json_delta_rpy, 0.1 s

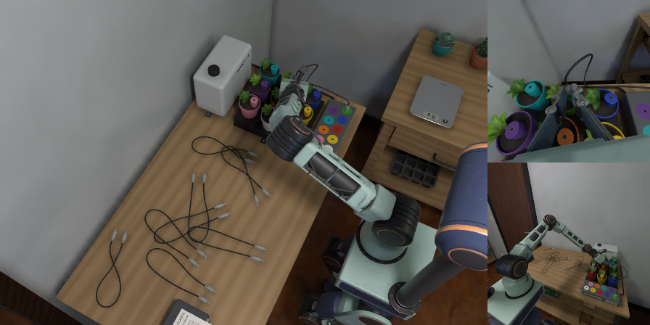R 517 -499 148, 23 -78 -58, -96 -28 -1, 12. Base. Camera 179 608 1511, 22 -44 -87, -89 -45 0

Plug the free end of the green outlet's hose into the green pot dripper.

{"arm": {"position": {"x": 0.0, "y": 0.0, "z": -1.0}, "grip": 0.17}}
